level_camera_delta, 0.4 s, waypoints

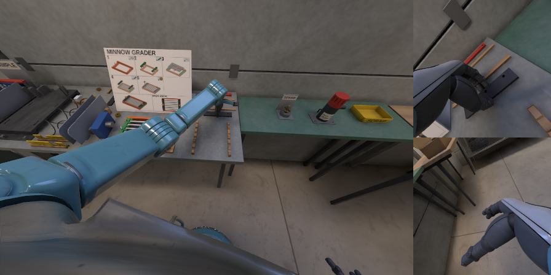R 425 587 -61, 6 49 87, 86 42 -29, 96, tips 15 -12 123, 21 106 124, 4 106 125. L 60 502 562, 0 100 0, -8 0 -100, 26, tips 15 -25 125, 24 -66 125, 7 -66 125. Base. Head 18 52. Camera 1369, 0 79 61, 100 0 0

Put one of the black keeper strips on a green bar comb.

R500500500 L487466492504510499485t500494499i500503499m500503499 B500500500 E499500
